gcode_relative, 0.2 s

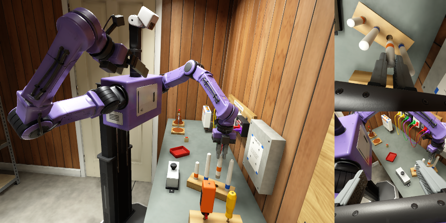R 277 -322 579, 2 87 -49, 100 -2 0, 94. L 554 -33 204, 1 0 -100, 92 38 1, 17. Base. Camera 665 -819 642, -43 85 -30, 89 46 5

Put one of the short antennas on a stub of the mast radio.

T2 G91 G1 X-1.0 Y-0.4 Z51.2 A-0.1 B0.3 C16.4 S0.0
